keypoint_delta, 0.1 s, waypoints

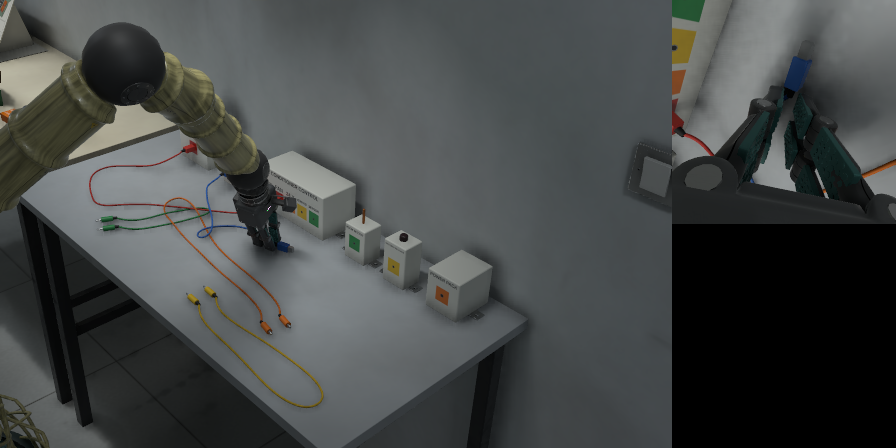R -133 982 1524, 11 93 36, -44 37 -82, 14. Base. Camera 1005, 1 53 85, 100 -2 0

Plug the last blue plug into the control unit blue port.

R501501502495503492501498503 B500500500
